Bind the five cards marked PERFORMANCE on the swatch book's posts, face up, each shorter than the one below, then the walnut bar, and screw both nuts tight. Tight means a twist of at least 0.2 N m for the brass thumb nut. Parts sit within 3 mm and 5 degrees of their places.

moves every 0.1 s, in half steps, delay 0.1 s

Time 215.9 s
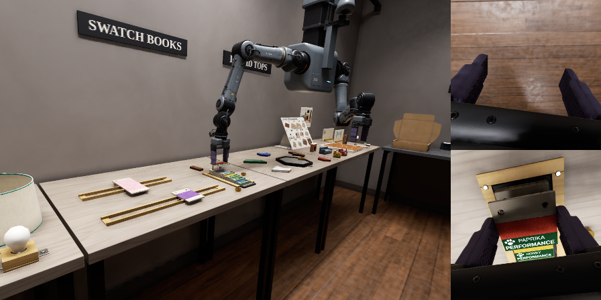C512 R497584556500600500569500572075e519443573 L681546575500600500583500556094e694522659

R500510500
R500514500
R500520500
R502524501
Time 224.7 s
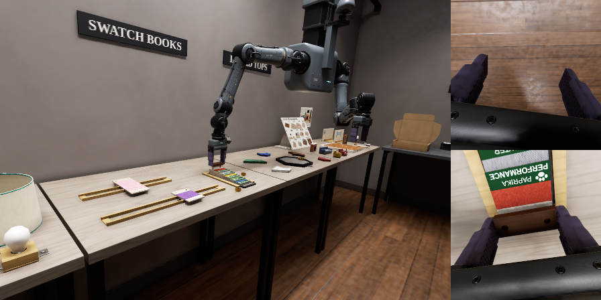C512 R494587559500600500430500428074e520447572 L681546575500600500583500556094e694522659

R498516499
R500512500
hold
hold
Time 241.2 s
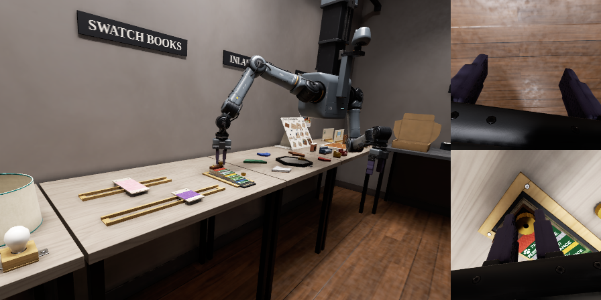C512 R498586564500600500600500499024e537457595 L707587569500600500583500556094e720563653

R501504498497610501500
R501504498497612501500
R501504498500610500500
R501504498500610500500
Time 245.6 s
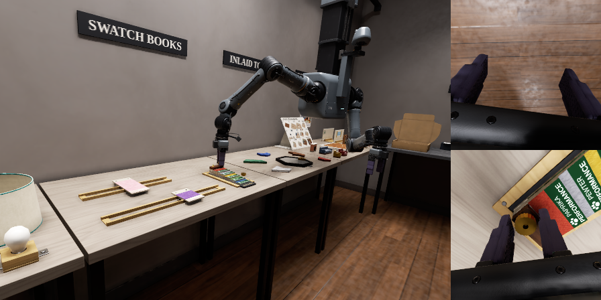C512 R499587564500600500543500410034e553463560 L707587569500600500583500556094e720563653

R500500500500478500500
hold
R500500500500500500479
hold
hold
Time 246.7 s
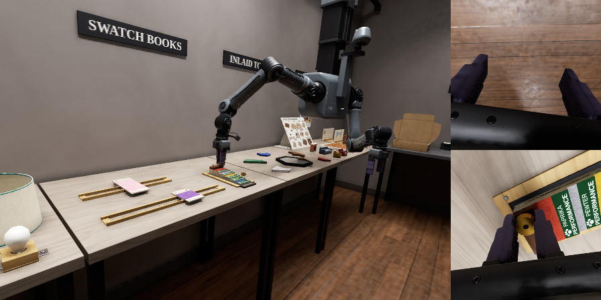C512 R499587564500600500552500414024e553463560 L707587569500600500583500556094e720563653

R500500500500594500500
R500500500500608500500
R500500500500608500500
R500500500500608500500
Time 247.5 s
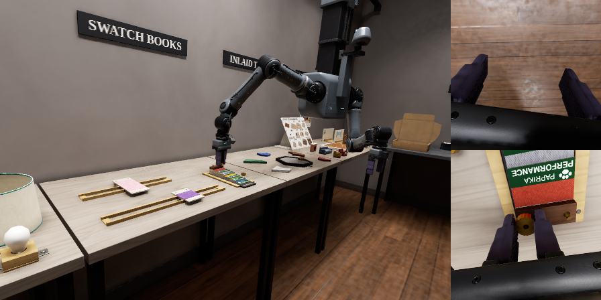C512 R499587564500600500424500434024e550459565 L707587569500600500583500556094e720563653

R501500503500610500500
R500500500500610500500
R502500501500610500500
R502500501499610502500
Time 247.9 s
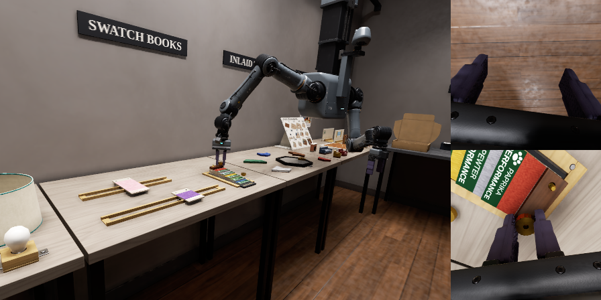C512 R498587564500600500401500512024e548457570 L707587569500600500583500556094e720563653

R502500501500608500500
R502500501500608500500
R502500501500610500500e484494535
R502500501500610500500
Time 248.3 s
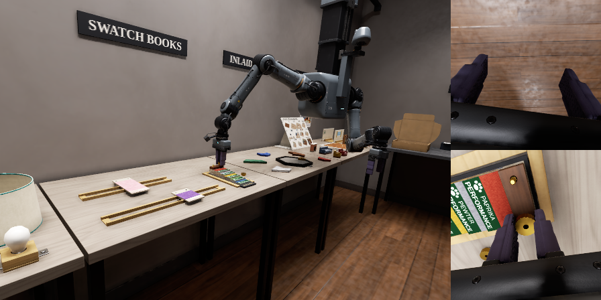C512 R498587564500600500451500587024e544455578 L707587569500600500583500556094e720563653

R502500501500608500500
R502500501500608500500
R503500499500610500500
R503500499500610500500
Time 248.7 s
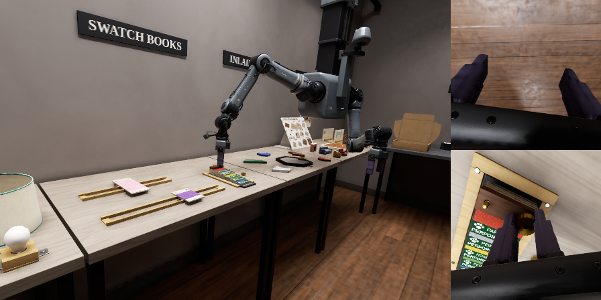C512 R498587564500600500522500597024e542455583 L707587569500600500583500556094e720563653

R503500499500608500500
R501500498500608500500
R501500498500608500500
R501500498500610500500
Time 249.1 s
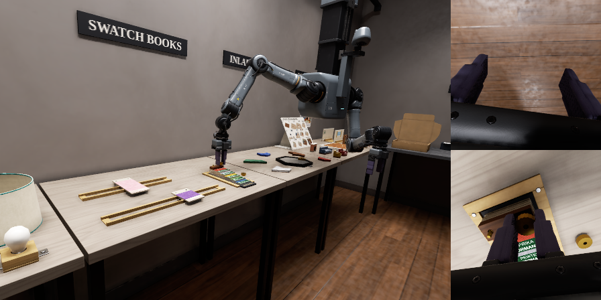C512 R498587564500600500592500539024e538457593 L707587569500600500583500556094e720563653

R501500498499610502500
R500500500499608502500
R500500500499608502500
R500500500499610502500
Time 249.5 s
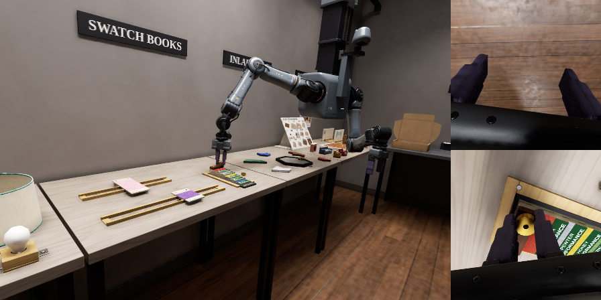C512 R499587564500600500595500467024e536459599 L707587569500600500583500556094e720563653

R500500500500610500500
R498500499500608500500
R498500499500600500510
R500500500500562500500
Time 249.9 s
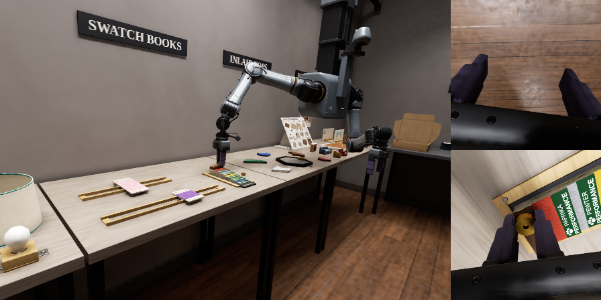C512 R499587564500600500539500408024e533465607 L707587569500600500583500556094e720563653

R500500500500522500500
hold
R500500500500492500500
R500500500500452500500e499502502
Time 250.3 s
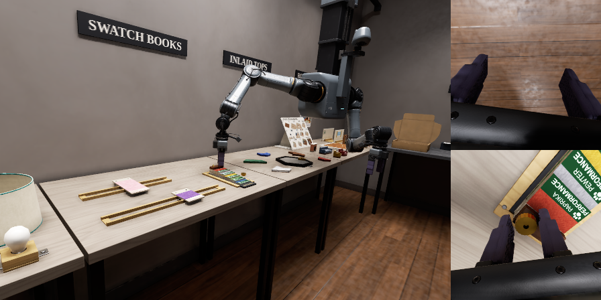C512 R499587564500600500512500401034e533467609 L707587569500600500583500556094e720563653

R500500500500412500500
R498500499500396500500
R500500500500394500500e510470463
R501500498500394500500
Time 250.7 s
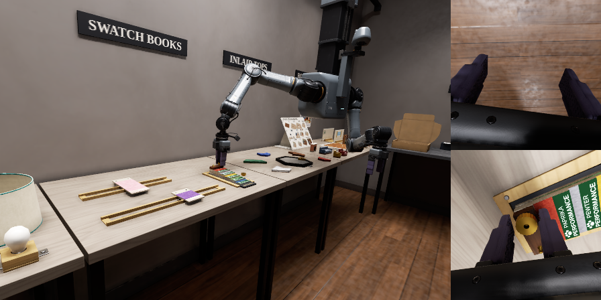C512 R498587564500600500562501422034e533465606 L707587569500600500583500556094e720563653

R502500501500392500500
R500500500500392500500
R500500500500392500500
R500500500500392500500
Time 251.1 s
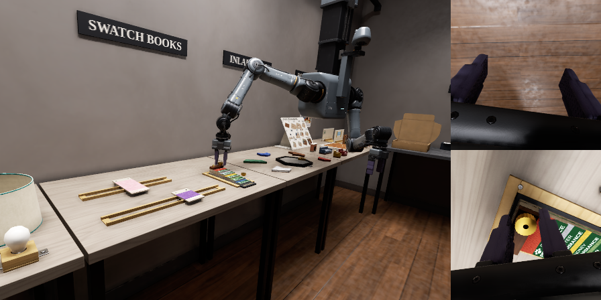C512 R499587564499600500600501492034e536459598 L707587569500600500583500556094e720563653

R500500500500390500500
R500500500500390500500
R500500500500392500500
R500500500500392500500
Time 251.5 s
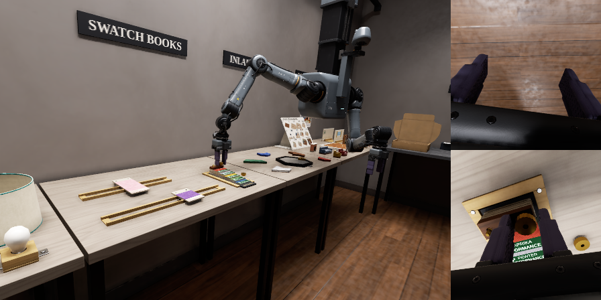C512 R499587564500600500564500577034e540455588 L707587569500600500583500556094e720563653

R500500500500392500500
R500500500500392500500
R500500500500392500500
R500500500500390500500
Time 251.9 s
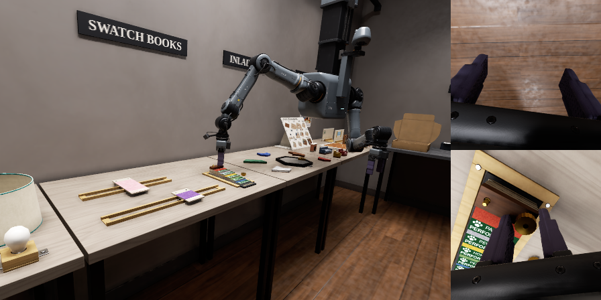C512 R499587564500600500497500600034e542455583 L707587569500600500583500556094e720563653

R500500500500390500500
R500500500500392500500
R500500500500392500500
R500500500500392500500
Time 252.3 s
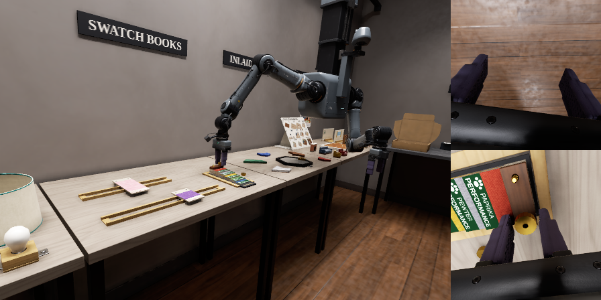C512 R499587564500600500417500556034e546456574 L707587569500600500583500556094e720563653

R500500500500392500500
R500500500500392500500
R500500500500390500500
R498500499500390500500
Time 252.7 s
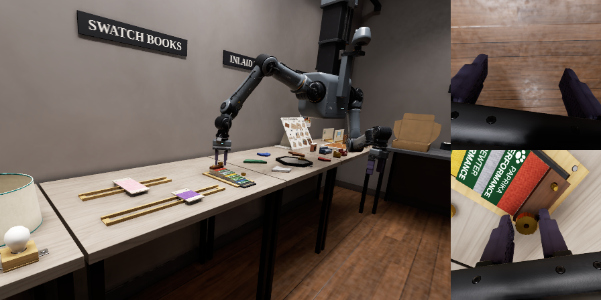C512 R499587564500600500401500487034e548457569 L707587569500600500583500556094e720563653

R498500499500392500500
R500500500500392500500
R502500501500392500500
R502500501500392500500
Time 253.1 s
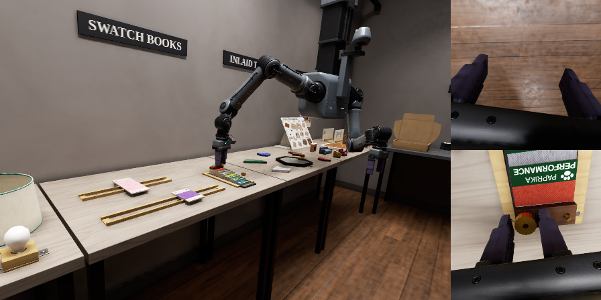C512 R498587564499600500444500417034e550460565 L707587569500600500583500556094e720563653

R500500500500390500500
R500500500500390500500
R500500500503396499500
R500500500502434501500
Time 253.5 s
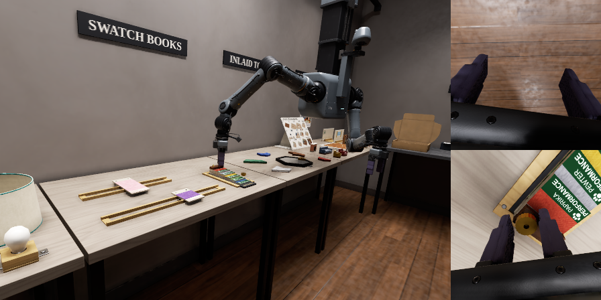C512 R499587564500600500524500403034e553463561 L707587569500600500583500556094e720563653

R500500500500476500500
hold
R500500500500500500479
R500500500
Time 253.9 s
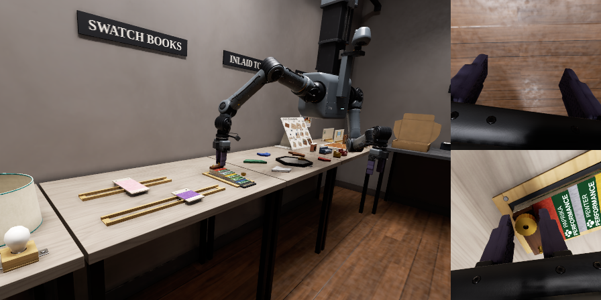C512 R499587564500600500552500415034e553464559 L707587569500600500583500556094e720563653

hold
hold
hold
hold
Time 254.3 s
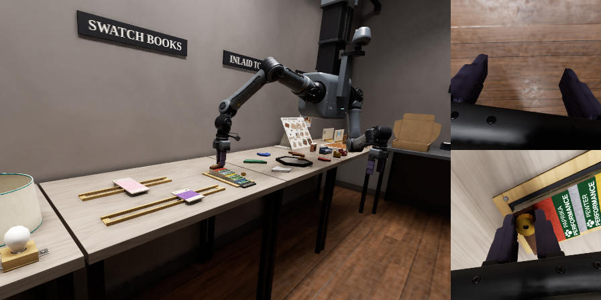C512 R499587564500600500552500414025e553464559 L707587569500600500583500556094e720563653

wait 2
R498500499500548500500
R498500499500594500500
R500500500500608500500e488484521
R500500500500608500500
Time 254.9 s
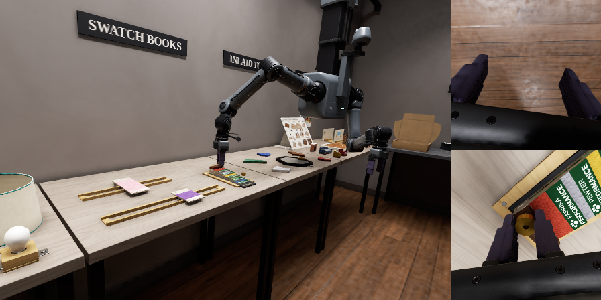C512 R499587564500600500519500402024e552463561 L707587569500600500583500556094e720563653

R499500502500608500500
R499500502500610500500
R500500500500610500500
R500500500500608500500
